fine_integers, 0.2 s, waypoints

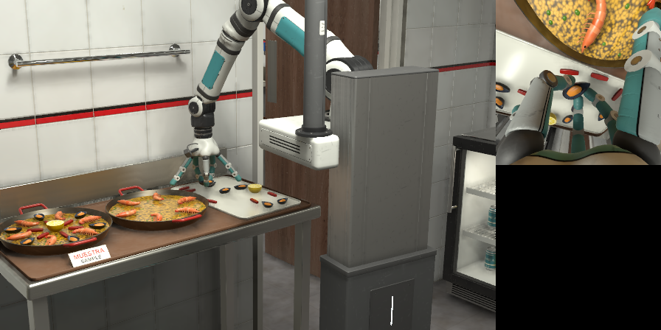R 573 183 82, 0 -3 -100, 93 -36 1, 24, tips 0 -22 147, 109 -36 133, 10 14 147, -12 17 147, -106 -34 135. Base. Camera -1373 1090 705, 85 -46 -26, -48 -88 0
57331,18318,8190,25694,17691,-319,2380,0,-2194,14679,10902,-3569,13271,1008,1395,14690,-1216,1655,14685,-10592,-3439,13506,0,0,0

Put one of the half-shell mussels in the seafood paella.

53552,21769,7909,25721,17723,-355,905,0,-1930,14579,10940,-3576,13254,979,1216,14630,-1115,1299,14522,-10574,-3416,13500,4,1,1
